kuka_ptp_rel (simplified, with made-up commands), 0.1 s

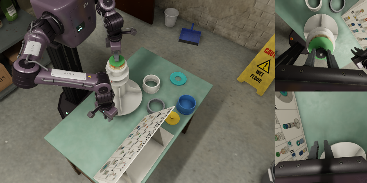R joints 113 56 -129 103 -69 8 53, 468 -318 872, 0 0 -100, -99 17 0, 15. L joints 152 -7 -123 99 -35 54 -119, 391 -90 1081, 0 0 -100, 58 -81 0, 29. Torso joints 698. Base. Camera 856 -755 1915, -26 52 -82, 88 48 2

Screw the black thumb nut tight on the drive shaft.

L: PTP_REL {A1 1.38, A2 -0.72, A3 -1.47, A4 0.29, A5 3.42, A6 0.59, A7 -9.92}
L: GRIP(19.3)
